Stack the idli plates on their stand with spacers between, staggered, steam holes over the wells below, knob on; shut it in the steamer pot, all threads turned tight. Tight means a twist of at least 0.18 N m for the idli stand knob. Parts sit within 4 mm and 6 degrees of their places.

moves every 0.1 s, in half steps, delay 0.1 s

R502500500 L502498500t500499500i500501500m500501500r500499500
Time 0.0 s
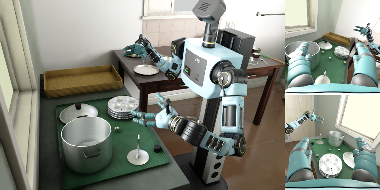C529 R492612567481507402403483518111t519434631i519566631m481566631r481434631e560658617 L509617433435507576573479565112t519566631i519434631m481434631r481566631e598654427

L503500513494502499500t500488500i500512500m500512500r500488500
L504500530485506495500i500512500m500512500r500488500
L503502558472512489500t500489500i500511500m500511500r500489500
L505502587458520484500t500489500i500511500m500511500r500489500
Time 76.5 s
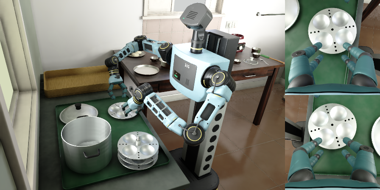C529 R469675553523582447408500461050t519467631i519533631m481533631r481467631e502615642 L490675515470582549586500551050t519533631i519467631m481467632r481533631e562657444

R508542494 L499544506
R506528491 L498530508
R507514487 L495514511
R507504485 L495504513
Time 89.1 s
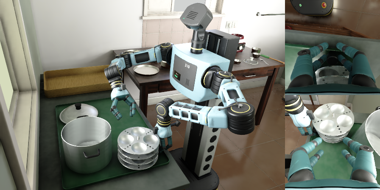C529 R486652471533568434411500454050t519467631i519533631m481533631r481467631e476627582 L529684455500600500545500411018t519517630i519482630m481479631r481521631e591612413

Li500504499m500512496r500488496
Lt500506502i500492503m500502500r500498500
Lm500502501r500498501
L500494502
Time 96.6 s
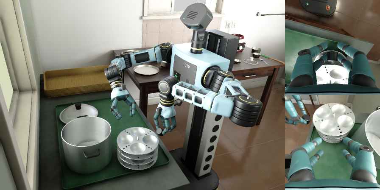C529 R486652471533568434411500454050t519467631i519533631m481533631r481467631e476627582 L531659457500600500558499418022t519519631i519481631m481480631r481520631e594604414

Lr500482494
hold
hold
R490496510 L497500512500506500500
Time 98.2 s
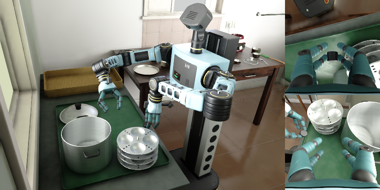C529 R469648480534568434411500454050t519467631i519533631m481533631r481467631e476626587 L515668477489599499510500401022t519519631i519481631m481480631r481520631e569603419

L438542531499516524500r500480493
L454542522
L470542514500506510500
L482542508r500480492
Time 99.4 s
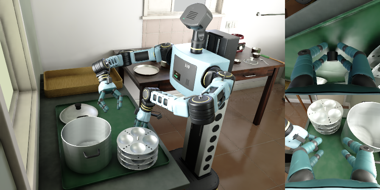C529 R469648480533568434411500454050t519467631i519533631m481533631r481467631e476625587 L501684484474597500499500400022t519519631i519481631m481480631r481519631e559611424

L506502501499500485500
L506502499500500482500
Re500500498 L506502499499500477500m500521492e480492514
L506502499499500477500
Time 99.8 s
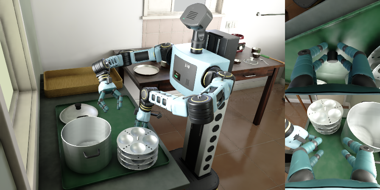C529 R469648480533568434411500454050t519467631i519533631m481533631r481467631e476626587 L502684484480598500499500400022t519519631i519481631m481480631r481519631e558611425

L506502501499500477500r500480492
L506504501501500480500
L506502501500500482500
L506502501502500484500
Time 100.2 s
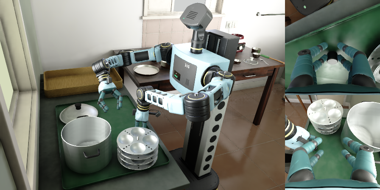C529 R469648480533568434411500454050t519467631i519533631m481533631r481467631e476625587 L503684484491600500499500400022t519519631i519481631m481480631r481519631e555610427

L504502501501500486500
hold
hold
hold
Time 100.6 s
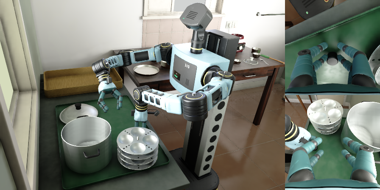C529 R469648480533568434411500454050t519467631i519533631m481533631r481467631e476625587 L503684484499600501499501400022t519519631i519481631m481481631r481519631e553611428

hold
Lr500480491
hold
hold
R502500498
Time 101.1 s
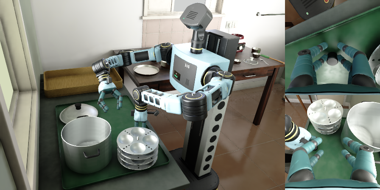C529 R469648480533568434411500454050t519467631i519533631m481533631r481467631e476625587 L503684484499600501499501400022t519519631i519481631m481481631r481519631e553611428

Lm500521491
Lr500480492
hold
Lr500479492
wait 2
Lt500510500i500490500m500511494r500490495
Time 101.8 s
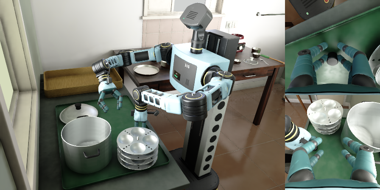C529 R469648480533568434411500454050t519467631i519533631m481533631r481467631e476625587 L503684484499600501499501400022t519519631i519481631m481481631r481519631e553611429

Lm500509495r500492496
Lm500507495r500493496
Lm500505497r500494497
Lm500504498r500496498
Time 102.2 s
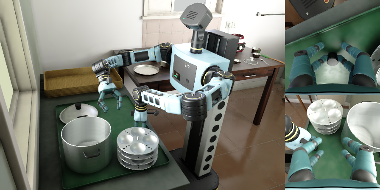C529 R469648480533568434411500454050t519467631i519533631m481533631r481467631e476625587 L503685484500600501499501400040t519528631i519472631m481481629r481520630e553611429

Lm500502499r500498499
Lm500501499r500499499
Lm500499500r500501500
L500498500m500498501r500502500
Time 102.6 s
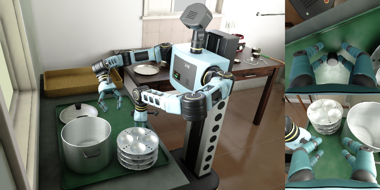C529 R469648480533568434411500454050t519467631i519533631m481533631r481467631e476625587 L503685484500600501499501400042t519529631i519471631m481479629r481521629e553611429

L498498502m500497501r500503501
L494498501m500495502r500505501
L491498502m500494502r500506502
L492498500m500495501
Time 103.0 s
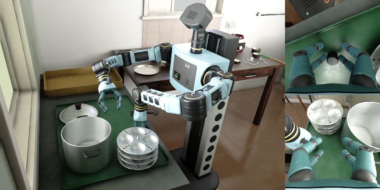C529 R469648480533568434411500454050t519467631i519533631m481533631r481467631e476625587 L503684484500600501500501400042t519529631i519471631m481476630r481525630e553611429

hold
Lm500498500r500502500
hold
hold
hold
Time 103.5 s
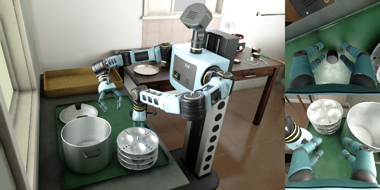C529 R469648480533568434411500454050t519467631i519533631m481533631r481467631e476625587 L502684484500600501499501400042t519529631i519471631m481471631r481529631e552611429

hold
L502500498
hold
hold
L502500500
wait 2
Lt500495500i500510500m500505500r500490500
L500500500
Lt500495500i500505500r500495500
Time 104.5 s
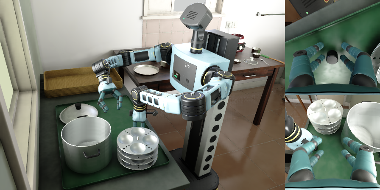C529 R469648480533568434411500454050t519467631i519533631m481533631r481467631e476625587 L502685484500600501499501400039t519528631i519473631m481472631r481527631e553611429

Lt500495500i500504500m500505500r500496500
Lt500495500m500499500r500501500
Lt500498499i500505499m500504499r500495499
Lt500494498i500511496m500512497r500487496
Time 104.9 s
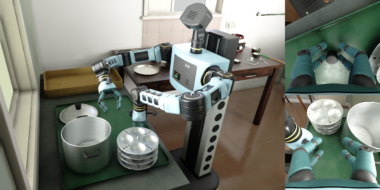C529 R469648480533568434411500454050t519467631i519533631m481533631r481467631e476625587 L502685484500600501499501400025t519521631i519480631m481476631r481522631e552611429

Lt500490496i500517493m500519494r500480493
Lm500519494
L502498500t500496498i500507497m500517494r500483494
Lt500507503i500487505m500504500r500499500
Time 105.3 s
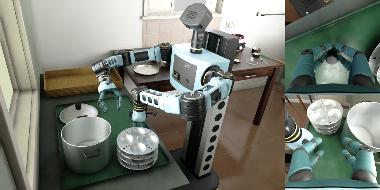C529 R469648480533568434411500454050t519467631i519533631m481533631r481467631e476625587 L502685484500600501499501400002t519512628i519494626m481477631r481520631e552611429

Li500485506m500505500
Lt500506503m500506500r500499500
Lm500507500r500497500
Lm500507500
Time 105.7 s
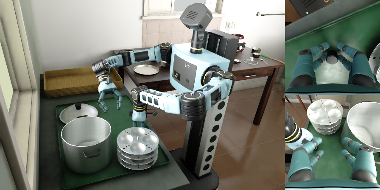C529 R469648480533568434411500454050t519467631i519533631m481533631r481467631e476625587 L502684484500600501499501400019t519519631i519483630m481477632r481522631e552611429

Lm500507499r500495499
Lm500507498r500494499
Lm500507498r500493498
L502496500m500508498r500492498
L502490500
L502478498500498500500m500508497r500491498
L502462498500494500500r500490497
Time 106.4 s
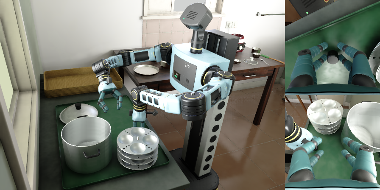C529 R469648480533568434411500454050t519467631i519533631m481533631r481467631e476625587 L502684484500600501499501400021t519519631i519481631m481479632r481523632e553611429

L503442495500488500500m500509497
L504418493500480500500r500489497
L504398491500474500500r500489497
L505382489498470500500m500510497r500488497
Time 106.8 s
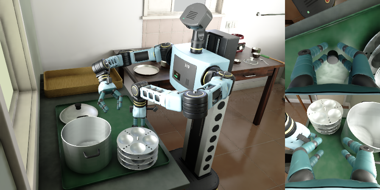C529 R469648480533568434411500454050t519467631i519533631m481533631r481467631e476625587 L502677483500600501505501400021t519519631i519481631m481479632r481522632e554607428

L506378481498468500500
L507378469500464500500m500511496r500487496
L508394446500462500500r500487496
L508418420500460498500r500486496e550466477
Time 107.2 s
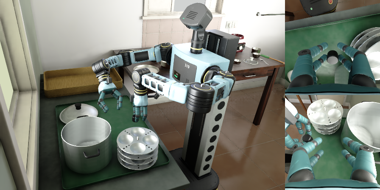C529 R469648480534568434411500454050t519467631i519533631m481533631r481467631e476625587 L502658480499600500521500402021t519519631i519481631m481479632r481522632e557600427

L507448397500460498500m500512496
L508472383500462498500r500485496
L507488379500464500500m500513496
L508498381498466500500r500485495
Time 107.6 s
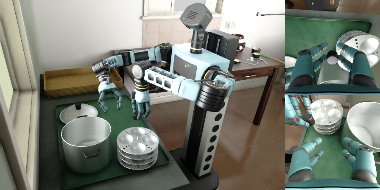C529 R469648480533568434411500454050t519467631i519533631m481533631r481467631e476626587 L503648466500600501542501409021t519519631i519481631m481478631r481521632e566596422

L508502393498472500500m500514495
L508506412498480500500
L508508430498488500500m500515495r500484494
L506510444
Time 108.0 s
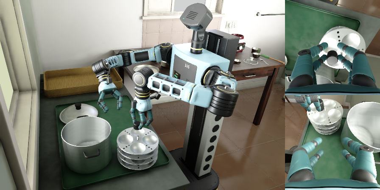C529 R469648480533568434411500454050t519467631i519533631m481533631r481467631e476626587 L504648449500600501556501417021t519519631i519481631m481478631r481521632e574598418

L505508458m500516495
Lr500484494
Lm500517495r500483494
L502500498
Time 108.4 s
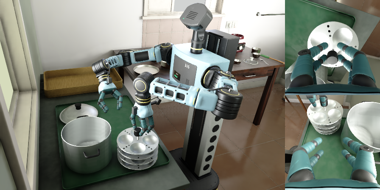C529 R469648480533568434411500454050t519467631i519533631m481533631r481467631e476626587 L505649441500600500558500418021t519519631i519481631m481478631r481521631e577599417

Lm500518494
hold
Lm500519494r500482494
L502502502
L503508505m500520493r500482493
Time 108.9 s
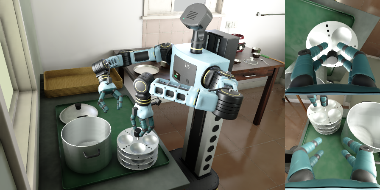C529 R469648480533568434411500454050t519467631i519533631m481533631r481467631e476626587 L505650441500600500558500418021t519519631i519481631m481479632r481521631e578599417

L503514505r500481493
L503516503m500520493
L502516502m500521493
L502516502
